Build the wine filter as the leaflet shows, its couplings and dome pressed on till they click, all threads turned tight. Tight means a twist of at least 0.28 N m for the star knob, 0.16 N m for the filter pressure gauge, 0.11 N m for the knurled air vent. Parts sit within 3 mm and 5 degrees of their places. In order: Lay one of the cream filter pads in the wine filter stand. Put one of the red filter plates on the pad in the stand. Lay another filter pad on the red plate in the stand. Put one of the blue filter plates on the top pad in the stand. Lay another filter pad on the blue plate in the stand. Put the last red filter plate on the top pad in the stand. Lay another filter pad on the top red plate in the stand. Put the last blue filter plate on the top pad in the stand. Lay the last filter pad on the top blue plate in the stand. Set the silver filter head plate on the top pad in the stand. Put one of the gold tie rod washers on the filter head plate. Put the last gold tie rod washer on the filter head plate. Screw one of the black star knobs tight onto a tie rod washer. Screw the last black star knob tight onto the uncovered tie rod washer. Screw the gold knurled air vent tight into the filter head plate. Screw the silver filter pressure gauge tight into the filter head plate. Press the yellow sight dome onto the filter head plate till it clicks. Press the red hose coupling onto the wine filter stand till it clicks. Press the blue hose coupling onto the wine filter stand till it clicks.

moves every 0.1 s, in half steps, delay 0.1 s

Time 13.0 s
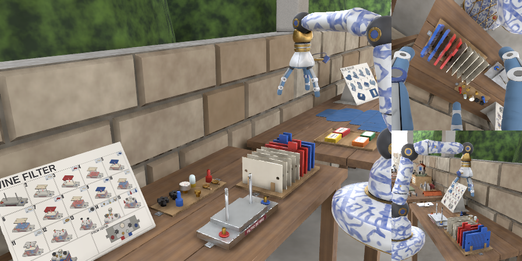C516 R601569602500600500446499416142t500418647i571541647m429541647e642515533

hold
B497498498
B490492492
B480485484
B471479476
B465475472
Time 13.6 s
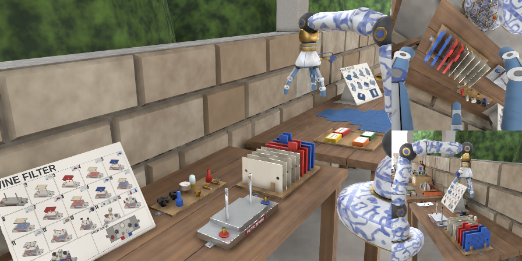C516 R613569606500600500443500418142t500418647i571541647m429541647e652515535

B464474471
B466476473
B472480478
B481486485
B491493493
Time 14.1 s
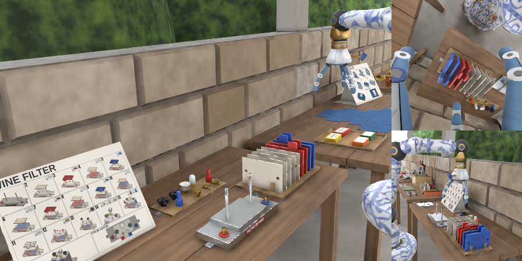C516 R642568611499600500436499423142t500418647i571541647m429541647e673515536

hold
hold
hold
hold
R478504491t500505500i496498500m504498500
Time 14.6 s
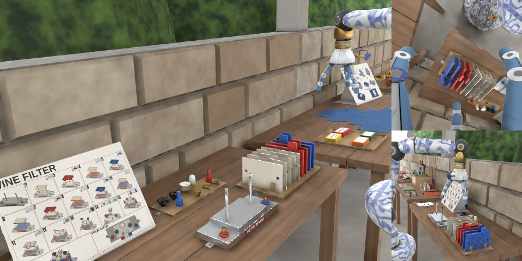C516 R642568611500600500436499423142t500418647i571541647m429541647e674515537

R452508479t500510500i491495500m509495500
R430512471t500512500i490494500m510494500
R421514467t500510500i491495500m509495500
R415518465t500507500i491495500m509495500
R413518464t500505500i491495500m509495500
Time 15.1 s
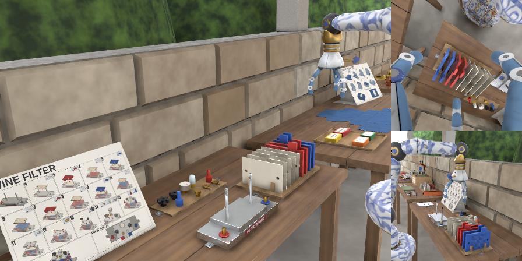C516 R625572603500600500436500423118t500433647i558533647m442533647e670515536

R416518463t500505500i491495500m509495500
R416518463t500506500i491495500m509495500
R415522465t500507500i491494500m509495500
R415522465t500508500i491494500m509494500
R415524465t500508500i490494500m510494500
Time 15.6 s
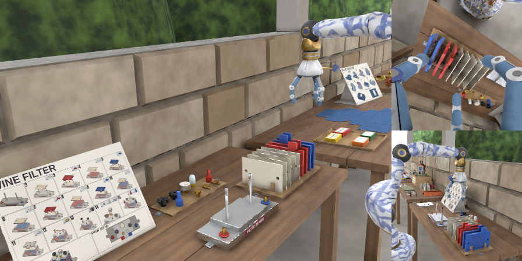C516 R603577594500600500436500423091t500443647i544525647m456526647e661518537

R416526463t500508500i490494500m510494500
R417530466t500508500i489494500m511494500
R419532466t500508500i489494500m511494500
R421536467t500511500i489494500m511494500
R422540468502498501500t500512499i488494499m511493499
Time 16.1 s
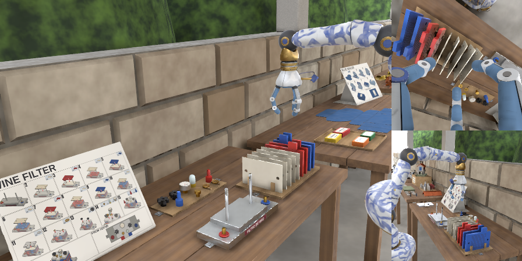C516 R579586584501600500436500423055t500458647i527516647m473516647e648523538

R426546469t500513499i489494499m511494499
R429552468t500513500i495497500m505497500e446530494
R435560473499500502500t500512500i496497500m504498500e449530493
R443568476t500511500m502499500
R453576482t500510496i484491493m516491493
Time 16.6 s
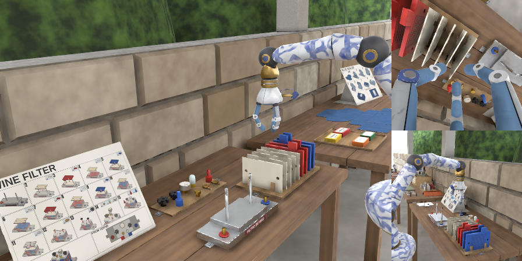C516 R562602576501600500436500423028t500477646i518510647m481511647e634531537

R465582486t500501500i499500500m501499500
R478576489t500505498i494496497m506496497
R490562494t500518492i482490488m518490488
R498536499t500499501i503502501m497502501
R500512500t500494503i509506504m491505504
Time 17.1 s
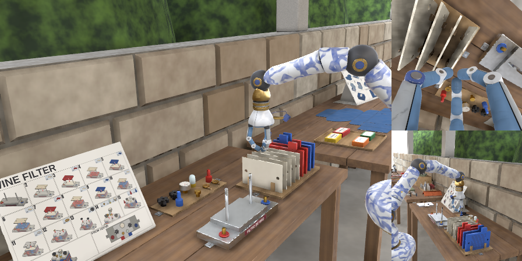C516 R558617575501600500436500423001t500489641i506503640m493503640e628535538

Rt500490505i512508506m488508506
hold
hold
hold
R500512500
R497528501
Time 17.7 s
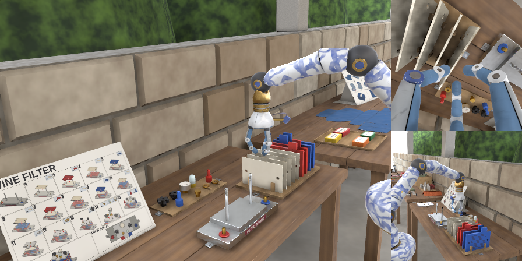C516 R558617575500600500436500423026t500479646i518510646m482510646e628535538

R497544501500502500500
R499550502
R500542500
R500526500
R500512500
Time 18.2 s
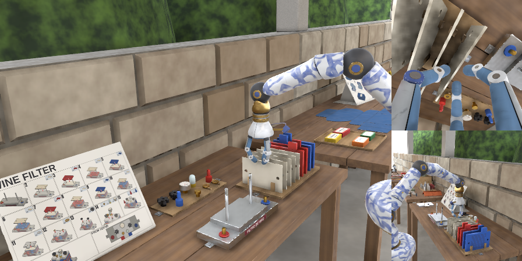C516 R558628575500600500436500423026t500479646i518511646m482510646e625538539

R502504501
hold
hold
Rt500503500i498499500m502499500
Rt500505500i496498500m504498500
hold
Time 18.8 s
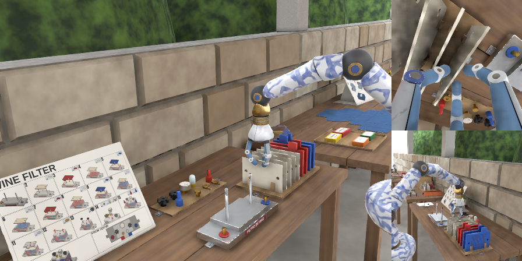C516 R558629575500600500436500423023t500481647i516510646m483510646e625538539

Rt500505500i496497500m504498500
Rt500505500i496497500m504498500
Rt500505500i496497500m504498500
Rt500505500i496498500m504498500
Rt500505500i496498500m504498500
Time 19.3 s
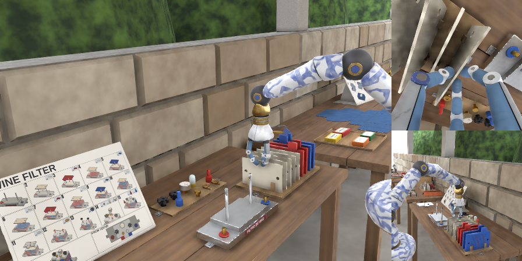C516 R558629575500600500436500423010t500488647i512507647m488507647e625538539

Rt500499500i499500500m504497500
Rt500499500i501500500m504497500
Rm505496499
Rt500503499i498498499m502498499
Rt500509496i490494495m508495495
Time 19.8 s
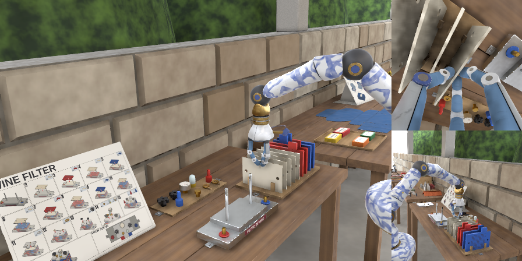C516 R558629575500600500436500423007t500488647i511506647m493505647e625538539

Rt500515492i483490489m514491489
R500496500t500518490i481488487m518488486
R500482500i484489489
R500462500m516488488
R501436498i485489489
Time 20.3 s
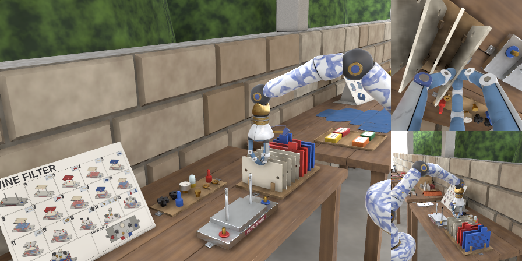C516 R558626575500600500436500423000t500490646i506505645m495505645e626537539

R499416497499502502500
R487408489497508514500e527474487
R476416478496516526500t500516491i483489488m517489487
R468438466495524535500
R468462462493528540500
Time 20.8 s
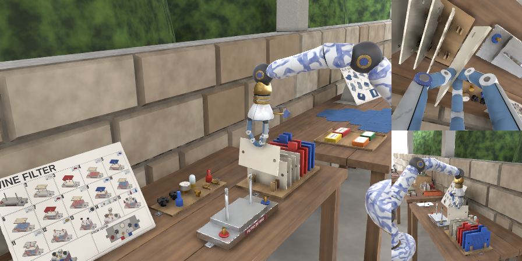C516 R554606572488599499430490429000t500490646i506505645m495505645e635530535

R467480459492530544500
R467488457493530545500
R469492454493528545500
R470496450493528547500
R473498449493530547500
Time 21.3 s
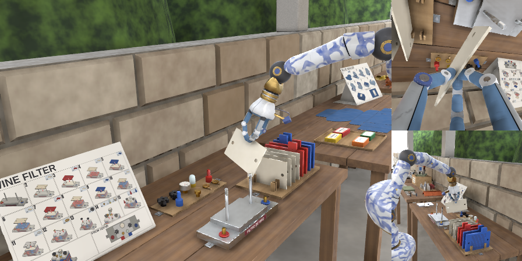C516 R544601559447585502425454453000t500490646i506505645m495505645e648521529

R473500447493532545500
R475502443496532543500
R478504440496530543500
R483506440496530543500
R486506443497530542500
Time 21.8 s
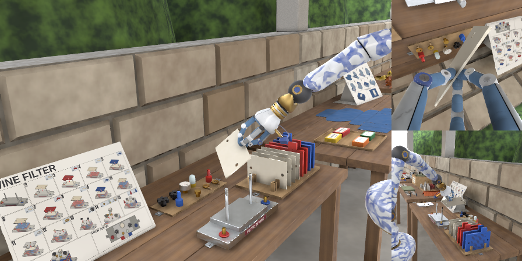C516 R537601545422560517438425475000t500490646i506505645m495505645e653519524

R491506441497530542500e479510481
R495508440497532542500
R502512441497532542500
R506516440497532542500
R514518443496532543500
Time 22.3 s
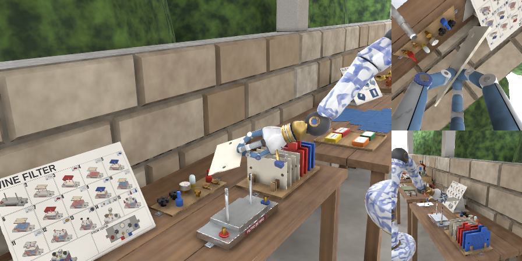C516 R536603531413530539464407492000t500490646i506505645m495505645e644523516

R519524445496534543500
R529536447497534542500
R535546447497532540500
R535550460499524530500
R526546476500512517500
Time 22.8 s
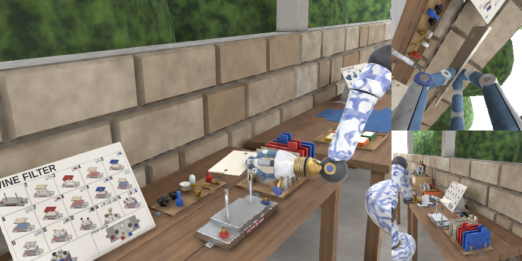C516 R544612518421504561496400501000t500490646i506505645m495505645e628539500

R514528492
R504510500501502503500
R500502500
hold
R498500499
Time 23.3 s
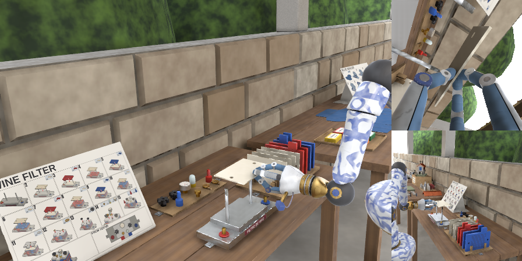C516 R546616517422501563499400501000t500490646i506505645m495505645e626542497

R494500493
R489504485498500499500
R486506480
R486506480499500497500
R486506480499500497500
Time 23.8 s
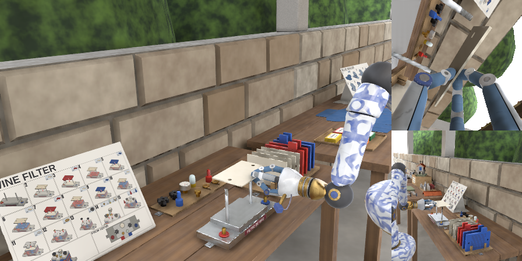C516 R544617514423502563499400501000t500490646i506505645m495505645e625544496

R488506482496500499500
R492504488
hold
hold
hold
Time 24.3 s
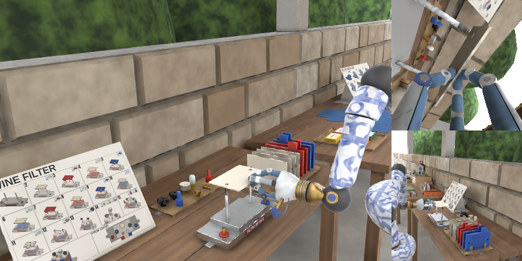C516 R542618511423504563498400503000t500490646i506505645m495505645e624545495

R500506500502500501500
R500512500
R500516500
R500514500
R500514500
R500512500
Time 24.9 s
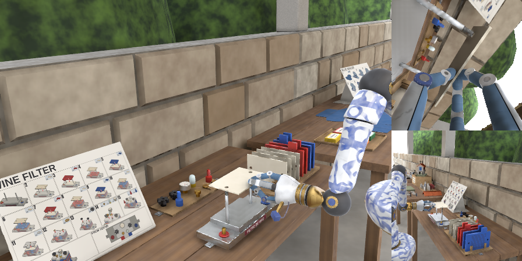C516 R542622511423503563498400502000t500490646i506505645m495505645e622548494

R502508501
hold
hold
hold
R500514500498500499500
R500532500495500496500
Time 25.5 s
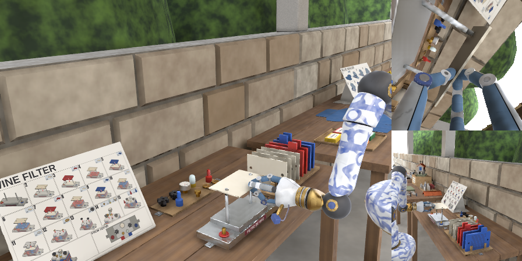C516 R542624511423503563498400503000t500490646i506505645m495505645e621549494

R497548501493500491500
R497558501489500485500
R497560501487500484500
R500558500487500484500
R500546500491500490500
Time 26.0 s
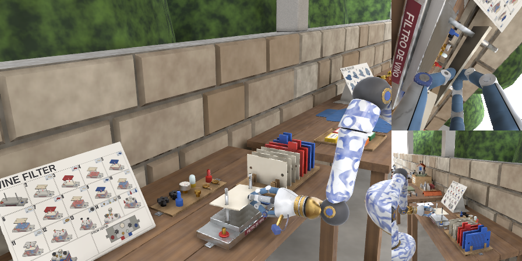C516 R541638511424518563487402512000t500490646i506505645m495505645e617554495

R500530500
R500514500499500497500
hold
hold
hold
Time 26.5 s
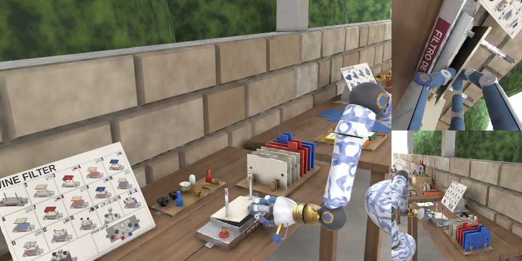C516 R541643511425521562484402513000t500490646i506505645m495505645e616556495

R503500499t500512494i487492492m513491491
R503500497t500504498i496497497m505497497
R507500494t500499500i501500500m499500500
R512498492i501501500m499501500
R518498486t500499500i501501500m498501500
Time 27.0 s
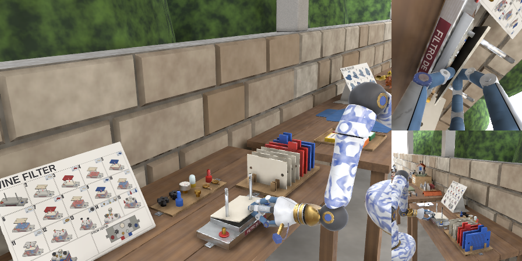C516 R543643510425521562484402513005t500488647i507506646m493506646e616556494

R524496482t500499499i502501499
R532482484501498498500t500495500i505502500m494503500
R536462495500494496500t500489500i511505501m489505501
R535444526501488487500i511505501m489505500
R528436560502480477500m492504501
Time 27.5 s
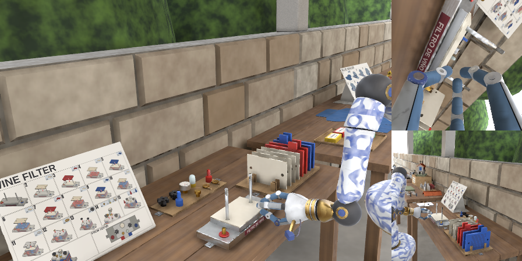C516 R550636509423524559480403512023t500479647i516510646m484510646e623546496

R523440580503472469500m495502500
R518452580504468463500t500499500i502501501
R515460577504466461500
R515464577504466461500
R517468577502466462500
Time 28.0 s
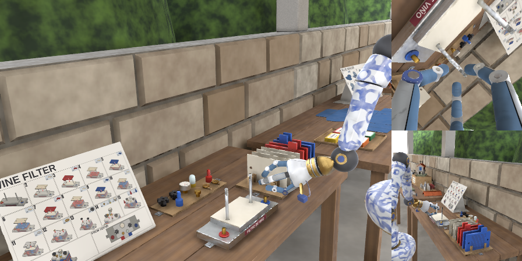C516 R555623530420549535446416497032t500476647i520512647m479512646e644524517

R520470576502466462500
R522472575504468463500
R522472575504468463500
R524474576503468465500
R528476582504468463500
